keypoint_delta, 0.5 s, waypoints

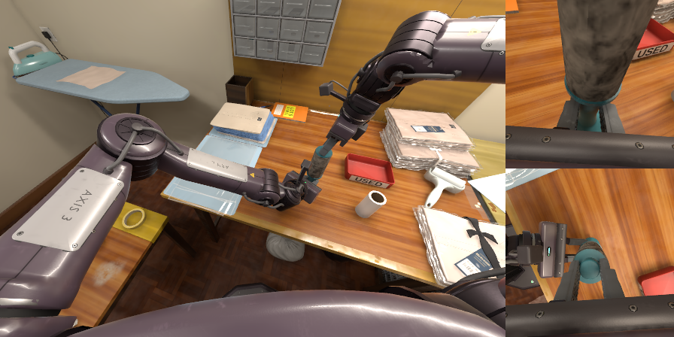R 214 361 375, -17 98 12, 55 0 84, 25. L 213 524 375, 61 50 62, 72 0 -70, 23. Camera 1371, 0 77 63, 100 0 0

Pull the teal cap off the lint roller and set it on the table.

R500493500514501521486501479 L500500500483500516516500484
